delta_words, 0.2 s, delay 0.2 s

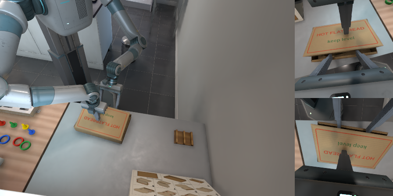R -196 861 454, 0 100 0, 97 0 -24, 0. L -148 872 549, -12 87 -48, -97 0 24, 99. Base. Camera 1757, 10 80 59, 99 -12 0

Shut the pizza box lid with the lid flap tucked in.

R down 9 away 2 tipaway 0 open 1 L right 1 down 11 away 2 tipaway 0 B500500500
